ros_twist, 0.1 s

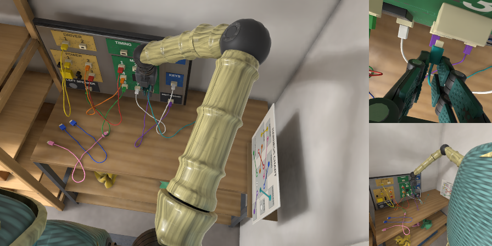R 794 -287 971, 8 -3 -100, -33 -94 0, 15. Camera 33 -214 1954, 49 -17 -85, -21 -98 8

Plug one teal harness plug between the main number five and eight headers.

twist: {linear: {x: 0.008, y: -0.003, z: 0.002}, angular: {x: -0.03, y: 0.12, z: 0.00}}
gripper: {position: 0.000}
